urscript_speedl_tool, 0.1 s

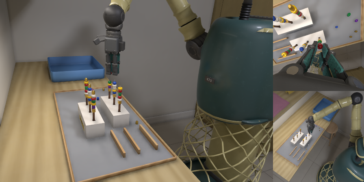R -89 292 943, 0 100 0, 18 0 98, 16. Camera 499, 2 38 93, 100 -6 0

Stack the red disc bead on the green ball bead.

speedl(in_tool([0.001, 0.002, 0.017, 0.00, 0.00, 0.00]), a=5)
rq_move(255)
